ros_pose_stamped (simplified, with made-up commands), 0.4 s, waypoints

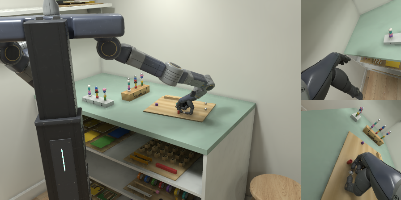R 289 -615 6, 3 3 -100, 71 71 4, 12, tips 17 28 106, 18 66 108, 6 43 74, -10 40 66, -21 39 59. L 495 182 218, 0 0 -100, -100 0 0, 96, tips 15 12 123, 21 -106 124, 4 -106 125, -13 -107 122, -28 -104 102. Base. Camera -1185 -183 683, 92 -15 -36, -17 -99 -2
right_pose: {position: {x: 0.2890, y: -0.6154, z: 0.0062}, orientation: {x: 0.382, y: 0.924, z: 0.018, w: 0.007}}
right_gripper: {position: 0.0115}
right_thumb: {thumb_x: 0.0170, thumb_y: 0.0282, thumb_z: 0.1061}
right_index: {index_x: 0.0176, index_y: 0.0660, index_z: 0.1075}
right_middle: {middle_x: 0.0060, middle_y: 0.0435, middle_z: 0.0740}
right_ring: {ring_x: -0.0096, ring_y: 0.0403, ring_z: 0.0664}
right_little: {little_x: -0.0214, little_y: 0.0387, little_z: 0.0593}
left_pose: {position: {x: 0.4953, y: 0.1816, z: 0.2183}, orientation: {x: 0.707, y: -0.707, z: -0.001, w: 0.000}}
left_gripper: {position: 0.0960}
left_thumb: {thumb_x: 0.0150, thumb_y: 0.0120, thumb_z: 0.1231}
left_index: {index_x: 0.0211, index_y: -0.1057, index_z: 0.1242}
left_middle: {middle_x: 0.0040, middle_y: -0.1062, middle_z: 0.1253}
left_ring: {ring_x: -0.0125, ring_y: -0.1069, ring_z: 0.1215}
left_little: {little_x: -0.0281, little_y: -0.1044, little_z: 0.1022}
base: {forward: 0.0000, left: 0.0000, turn_left: 0.000}

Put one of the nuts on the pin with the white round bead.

right_pose: {position: {x: 0.2892, y: -0.6152, z: 0.0041}, orientation: {x: 0.381, y: 0.924, z: 0.017, w: 0.007}}
right_gripper: {position: 0.0053}
right_thumb: {thumb_x: 0.0170, thumb_y: 0.0323, thumb_z: 0.1060}
right_index: {index_x: 0.0176, index_y: 0.0610, index_z: 0.1075}
right_middle: {middle_x: 0.0060, middle_y: 0.0435, middle_z: 0.0742}
right_ring: {ring_x: -0.0096, ring_y: 0.0404, ring_z: 0.0666}
right_little: {little_x: -0.0211, little_y: 0.0385, little_z: 0.0588}
left_pose: {position: {x: 0.4953, y: 0.1817, z: 0.2183}, orientation: {x: 0.707, y: -0.707, z: -0.001, w: 0.000}}
base: {forward: 0.0000, left: 0.0001, turn_left: 0.000}
